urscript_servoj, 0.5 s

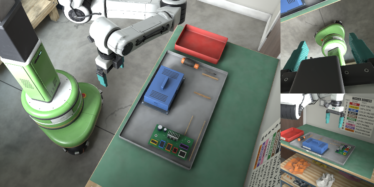R joints -12 90 68 129 -104 -107 -99, 523 -218 360, 0 0 -100, -34 -94 0, 94. Torso joints 518. Base. Camera 770 -750 1187, -13 49 -86, 97 24 -1
servoj([-0.2030, 1.5719, 1.1900, 2.2493, -1.8164, -1.8647, -1.7343])
rq_move(0)
set_torso([0.518])
set_base([0.000, 0.000, 0.0000])

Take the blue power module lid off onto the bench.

servoj([-0.5783, 1.5389, 1.4478, 2.2780, -1.6283, -1.6863, -0.8309])
rq_move(133)
set_torso([0.519])
set_base([0.000, 0.000, 0.0001])
